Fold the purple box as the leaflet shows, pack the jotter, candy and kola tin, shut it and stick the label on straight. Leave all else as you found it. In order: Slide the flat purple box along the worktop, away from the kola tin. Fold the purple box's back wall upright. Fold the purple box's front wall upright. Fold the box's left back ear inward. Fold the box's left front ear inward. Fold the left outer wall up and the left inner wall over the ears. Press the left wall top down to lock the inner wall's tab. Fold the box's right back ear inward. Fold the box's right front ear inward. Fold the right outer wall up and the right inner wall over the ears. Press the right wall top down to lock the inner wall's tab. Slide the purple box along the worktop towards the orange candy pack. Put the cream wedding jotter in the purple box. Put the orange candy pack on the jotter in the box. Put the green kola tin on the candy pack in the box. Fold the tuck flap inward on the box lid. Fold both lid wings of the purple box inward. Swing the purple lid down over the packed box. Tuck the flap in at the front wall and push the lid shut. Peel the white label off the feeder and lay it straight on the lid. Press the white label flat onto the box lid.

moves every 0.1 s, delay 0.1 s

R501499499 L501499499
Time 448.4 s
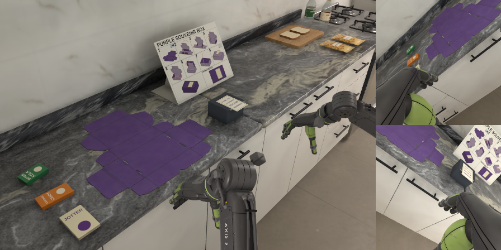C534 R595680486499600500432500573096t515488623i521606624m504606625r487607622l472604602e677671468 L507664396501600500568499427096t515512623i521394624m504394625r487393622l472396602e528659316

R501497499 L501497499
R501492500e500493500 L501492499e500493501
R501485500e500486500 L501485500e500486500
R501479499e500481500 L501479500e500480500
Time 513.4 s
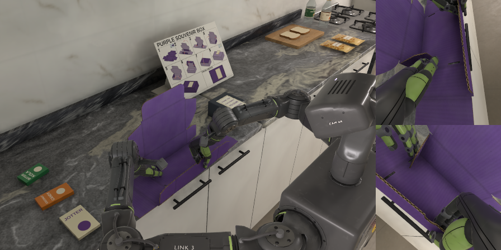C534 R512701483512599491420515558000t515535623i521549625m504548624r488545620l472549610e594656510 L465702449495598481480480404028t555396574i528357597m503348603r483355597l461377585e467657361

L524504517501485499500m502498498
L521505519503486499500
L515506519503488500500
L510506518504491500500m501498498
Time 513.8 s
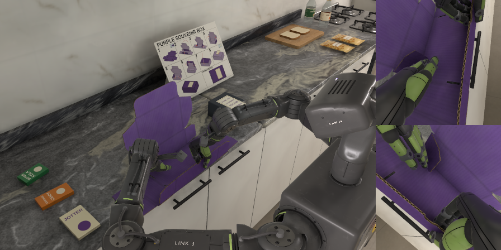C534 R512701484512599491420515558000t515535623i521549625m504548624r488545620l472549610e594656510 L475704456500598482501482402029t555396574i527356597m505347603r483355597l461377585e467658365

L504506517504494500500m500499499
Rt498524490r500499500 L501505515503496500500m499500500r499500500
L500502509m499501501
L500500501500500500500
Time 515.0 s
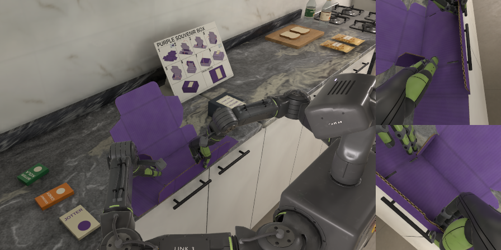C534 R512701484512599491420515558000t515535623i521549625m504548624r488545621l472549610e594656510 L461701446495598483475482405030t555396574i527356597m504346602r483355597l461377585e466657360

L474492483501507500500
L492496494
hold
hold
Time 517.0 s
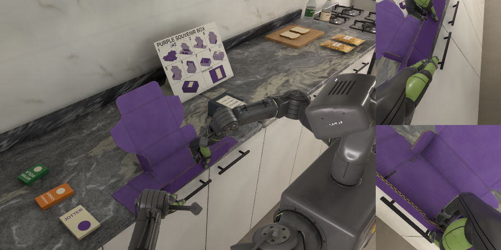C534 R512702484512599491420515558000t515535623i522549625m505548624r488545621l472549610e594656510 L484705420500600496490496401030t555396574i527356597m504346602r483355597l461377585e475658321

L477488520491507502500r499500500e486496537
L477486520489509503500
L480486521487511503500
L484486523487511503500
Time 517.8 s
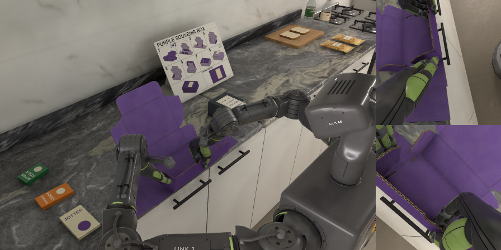C534 R512702484512599491420515558000t515535623i522549625m505548624r488545621l472549610e594656510 L470696438487593467465464413029t555396574i527357598m504347602r482355598l461377585e466654358

L520495521m500500499
L523498515i500499498m500501501
L524499509i500499498e501496508
L522500504e501497506
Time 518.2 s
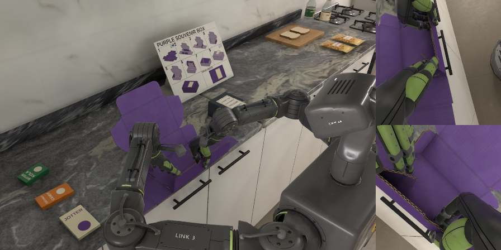C534 R512702484512599491420515558000t515535623i522549625m505548624r488545621l472549610e594656510 L478694446485592465464462415029t555396574i526357598m504346602r482355598l461377585e467653370

L517499502i501498498
L509500501500501500500i501499499
L501493501i502499499
L495481503
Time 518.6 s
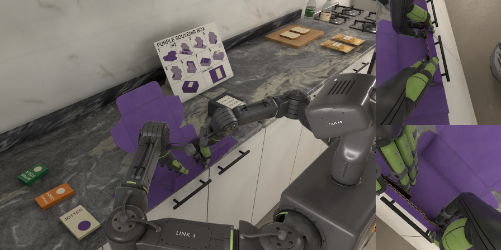C534 R512702484512599491420515558000t515535623i522549625m505548624r488545621l472549610e594656510 L483694446485592465464462415029t555396574i526356596m504347602r482355598l461377585e468652371

L491471501
L489469494i501500500
L487473483
L484479472i499501501
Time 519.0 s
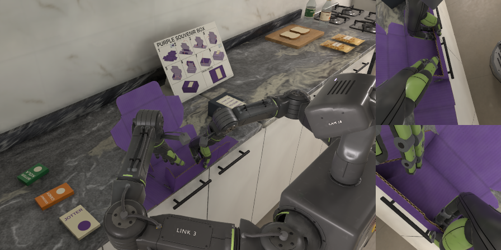C534 R512702484512599491420515558000t515535623i522549625m505548624r488545621l472549610e594656510 L479683445485593465464462415030t555396574i528356596m504347602r482355598l461377585e468648372

L482485465
Ri497481490r501498499 L481488461
L486492469e499498472
L494496485e500498486
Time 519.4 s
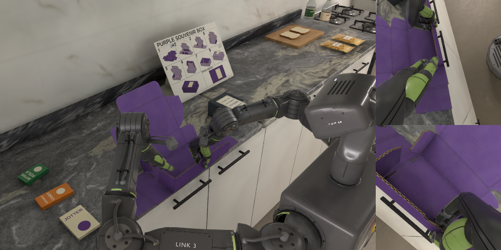C534 R512702484512599491420515558000t515535623i521549625m505548624r488545621l472549610e594656510 L470677430485593465464462415029t555396574i527357597m504347602r482355598l461377585e466646359

L500499497e500499497
Le500500502
hold
L501499501
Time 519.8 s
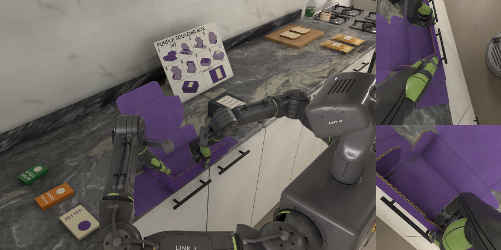C534 R512702484512599491420515558000t515535623i521549625m505548624r488545620l472549610e594656510 L469677428485592465464462415029t555396574i527357597m504347602r482355598l461377585e466646355

hold
R503503500 L493501505504497498500
R503499500 L479505512512493493500
R504498499499500499500 L467509517517491490500
R506498496498500498500 L463510518519490489500
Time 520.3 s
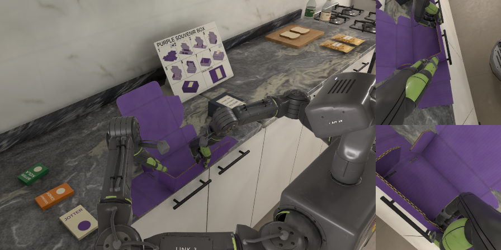C534 R512701484513599491420515558000t515535623i521549625m505549624r488545621l472549610e594656510 L466678431491595472466470411029t555396574i527357597m504347602r482355598l461377585e466648354

R508498494497500497500 L464510517519490489500
R509498493497500496500 L465510517519489489500
R509499494497500496500 L465511518519489489500e501517502
R509499494497500496500 L465511519519490489500e501516507
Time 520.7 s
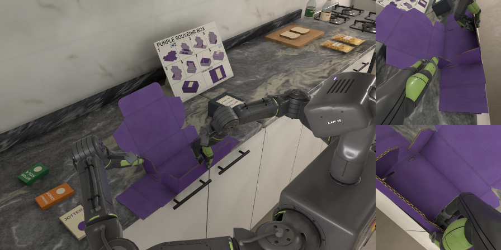C534 R515701482516598488421520558000t515535623i521549625m505549624r488546621l472549610e594655510 L450683440510599499478501402029t555396574i527357597m504347602r482355598l461377585e467656352

R508500496497500497500 L465511518519490490500
R505501498498500498500 L465511519519489490500
R502502500 L473509514515491492500
R501502500 L488505507507496496500
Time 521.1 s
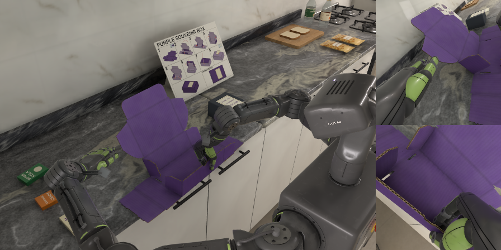C534 R517701480520597485422525557000t515535623i521549625m505549624r488546621l472549610e595656510 L435688449524593529497530405029t555396574i527357597m504347602r482355598l461377585e467663356

hold
R502501499
hold
hold
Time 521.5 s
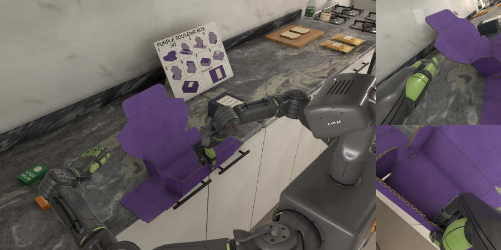C534 R517702480521597485422526557000t515535623i521549625m505549624r488546621l472549610e594656510 L431689451527590535501536407029t555396574i527357597m504347602r482355598l461377585e467665359

L501497513500498500500
Rt500524491 L501496526500496500500
L508497533
L514498532
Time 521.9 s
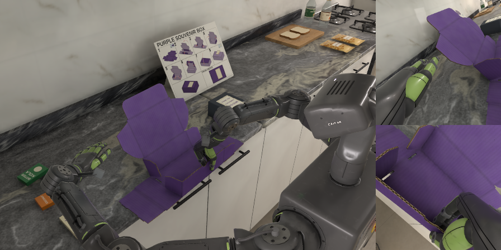C534 R517702480521597485422526557000t515535623i521549625m505549624r488546621l472549610e594656510 L431689456526590536504536407029t555396574i527357597m504347602r482355598l461377585e468665363

L520498526
L522497518
L521497505e499499490
L520496494e498499481
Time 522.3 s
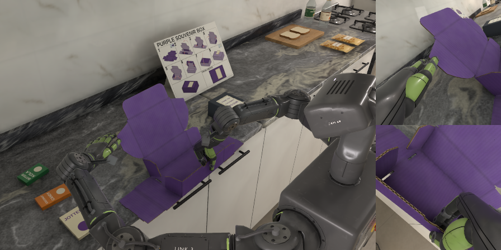C534 R517702480521597485422526557000t515535623i521549625m505549624r488546621l472549610e594656510 L438689468525590536504536407029t555396574i527357597m504347602r482355598l461377585e468665368

L519495487
L519495486
L518495486
L518495485500500500500
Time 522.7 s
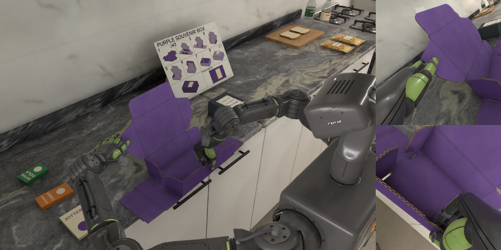C534 R517702480521597485422526557000t515535623i521549625m505549624r488546621l472549610e594656510 L446687464525590536504536407029t555396574i526357597m504347602r482355598l461377585e467665359

L518495485
L518495485
L519496486
L519496485
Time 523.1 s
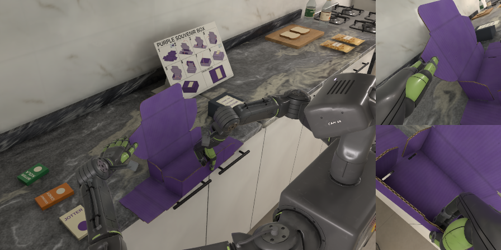C534 R517702480521597485422526557000t515535623i521549625m505549624r488546621l472549610e594656510 L453686457525590536505536407029t555396574i526357597m504347602r482355598l461377585e468665349

L518495485
R501501500t501524490 L517495487
L512497492
L504498498
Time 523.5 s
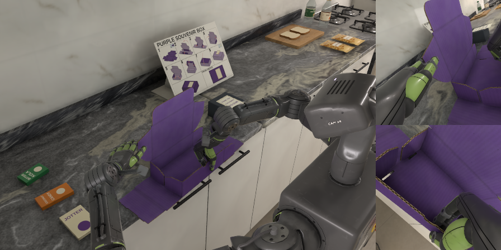C534 R517702480521597485422526557000t515535623i521549625m505549625r488546621l472549610e594656510 L460684451525590536505536407029t555396574i526357597m504347602r482355598l461377585e469664341

L495498502i501500500e499497503
L488498503
L483498497
L482498489
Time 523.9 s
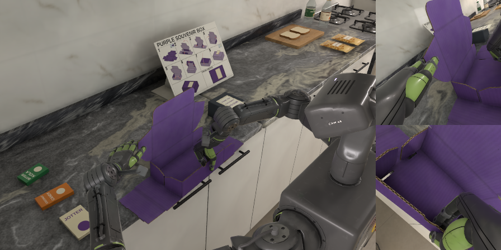C534 R517702480521597485422526557000t515535623i521549625m505549625r488546621l472549610e594656510 L458684451525590536505536407029t555396574i527357597m504347602r482355598l461377585e469663341

L480498479
L481499473
L488499480
hold
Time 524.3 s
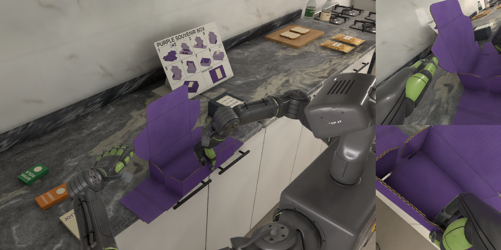C534 R517702480521597485422526557000t515535623i521549625m505549625r488546621l472549610e594656510 L450683443525590536505536407029t555396574i527357597m504347602r482355598l461377585e470664338

hold
hold
hold
hold
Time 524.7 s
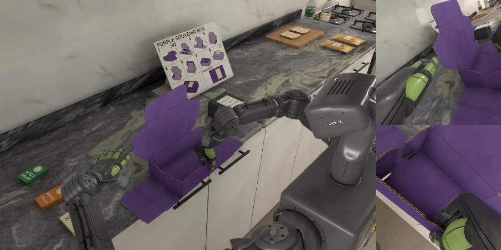C534 R517702480521597485422526557000t515535623i521549625m505549624r488546621l472549610e594656510 L449684442525590536505536407029t555396574i527357597m504347602r482355598l461377585e470664337

Le500506503
Le501514506
Le502519508
Le503520508
Le503521511
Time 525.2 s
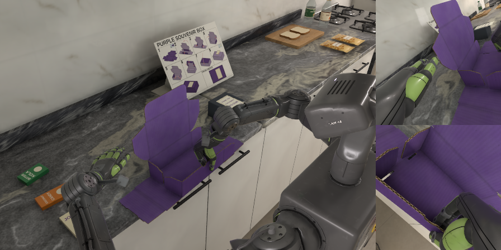C534 R517702480521597485422526557000t515535623i521549625m505549624r488546621l472549610e594656510 L449683442525590536504536407029t555396574i527357597m504347602r482355598l461377585e470668339

Le504523513
Le504522514
Le505522516
Le506521518
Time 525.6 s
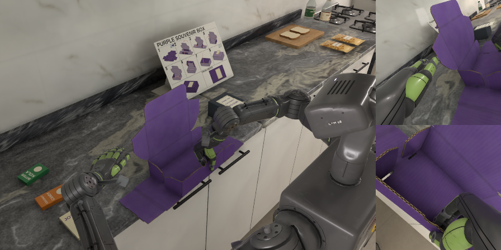C534 R517702480521597485422526557000t515535623i521549625m505549624r488546621l472549610e594656510 L449684442525590536505536407029t555396574i527357597m504347602r482355598l461377585e472678343

Le506520519
Le506519520
hold
Le502504507
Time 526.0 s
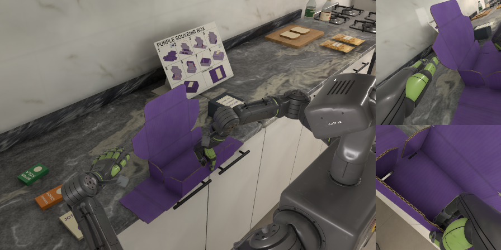C534 R517702480521597485422526557000t515535623i521549625m505549624r488546621l472549610e594656510 L449684442525590536505536407029t555396574i527357597m504347602r482355598l461377585e475687351

hold
Rt502524490i498482491m500499500
hold
L503500497500500501500
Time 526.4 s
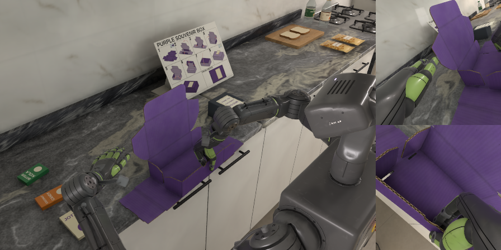C534 R517702480521597485422526557000t515535623i521549625m505549625r488546621l472549610e594656510 L449684442525590536505536407029t555396574i527357597m504347602r482355598l461377585e475688352

L511507481500502507500
L521514463499504514500
L528517454498504516500
L530518455497504514500
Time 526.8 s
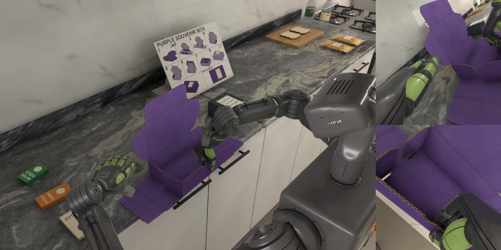C534 R517702480521597484422526557000t515535623i521549625m505549625r488546621l472549610e594656510 L452687434516592535498536407029t555396574i527357597m504347602r482355598l461377585e478690342

L533519459496503509500
L537519464495502505500
L540519467494501502500e527503461
L540522470495501500500e531509468
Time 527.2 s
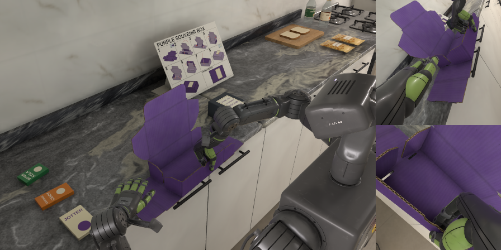C534 R517702480521597485422526557000t515535623i521549625m505549625r488546621l472549610e594656510 L466695416503595530489530405029t555396574i527357597m504347602r482355598l461377585e488691320

L535530476499500499500e540521475
L528538483504499499500
L518546490511500498500
L508552495517501498500
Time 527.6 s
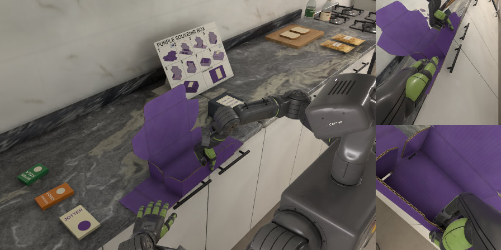C534 R517702480521597485422526557000t515535623i521549625m505549625r488546621l472549610e594656510 L480708405503595530489530405029t555396574i527357597m504347602r482355598l461377585e505700309

L500556497522502497500
L494554499523502497500
L487536507517502498500
L481514515508501500500
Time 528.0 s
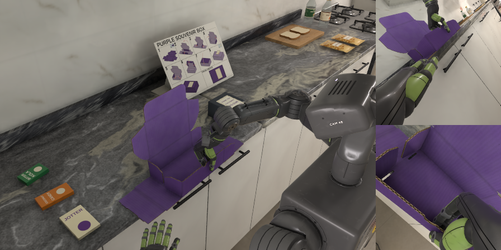C534 R517702480520597485422526557000t515535623i521549625m505549625r488546621l472549610e594656510 L481730404508582557490557419029t555396574i527357597m504347602r482355598l461377585e529715313

L481499517503500501500
L484492513
L490483508500500500500
L495476505499500500500
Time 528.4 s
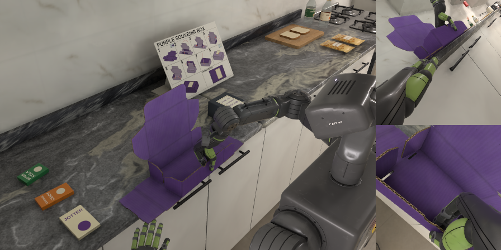C534 R517702480521597485422526557000t515535623i521549625m505549625r488546621l472549610e594656510 L473733411508577564489564424029t555396574i527357597m504347602r482355598l461377585e524718321

L497472505498500501500
L496472506497500501500
L497472509496501501500m500499498
L498472511495503501500
